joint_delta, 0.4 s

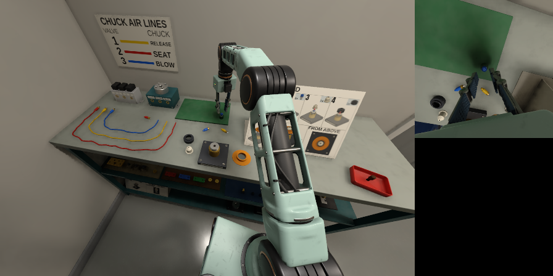R joints -27 52 1 50 -1 78 -11, 612 299 83, 0 -1 -100, 62 -78 1, 34. Torso joints 315. Base. Camera -7 162 568, 61 22 -76, 34 -94 0

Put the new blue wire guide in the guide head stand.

R501514500482500499499500 B500500500
